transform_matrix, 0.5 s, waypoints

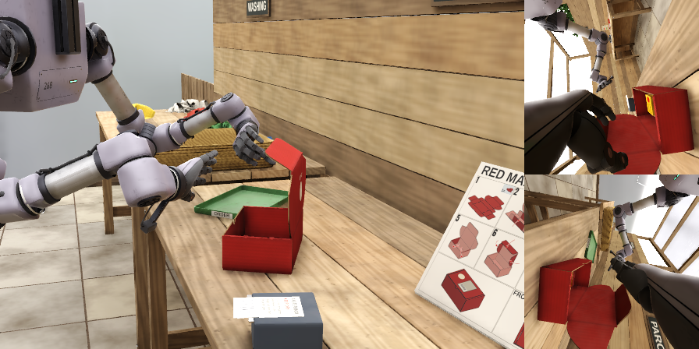R 541 -215 190, 77 48 -42, -43 88 22, 29, tips 56 104 74, 30 143 97, 5 154 102, -20 144 98, -44 123 85. L 547 180 190, 75 -51 -41, 46 86 -22, 56, tips 15 -11 125, 24 -82 125, 5 -82 125, -14 -83 122, -35 -82 109. Base. Camera 837 -1385 523, -18 96 -23, 98 19 1
right matrix: -0.471 -0.430 0.770 0.541 -0.010 0.876 0.483 -0.215 -0.882 0.220 -0.417 0.190; gripper: 0.029; thumb: 0.056 0.104 0.074; index: 0.030 0.143 0.097; middle: 0.005 0.154 0.102; ring: -0.020 0.144 0.098; little: -0.044 0.123 0.085
left matrix: -0.470 0.459 0.754 0.547 0.022 0.860 -0.510 0.180 -0.883 -0.223 -0.414 0.190; gripper: 0.056; thumb: 0.015 -0.011 0.125; index: 0.024 -0.082 0.125; middle: 0.005 -0.082 0.125; ring: -0.014 -0.083 0.122; little: -0.035 -0.082 0.109
base: 0.000 0.000 0.000

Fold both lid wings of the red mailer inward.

right matrix: -0.474 -0.430 0.769 0.540 -0.009 0.875 0.484 -0.215 -0.881 0.222 -0.418 0.190; gripper: 0.096; thumb: 0.019 -0.009 0.124; index: 0.026 0.108 0.123; middle: 0.005 0.107 0.125; ring: -0.017 0.114 0.119; little: -0.041 0.105 0.101
left matrix: -0.470 0.459 0.754 0.547 0.022 0.860 -0.510 0.180 -0.883 -0.223 -0.414 0.189; thumb: 0.015 -0.011 0.124; middle: 0.005 -0.081 0.125
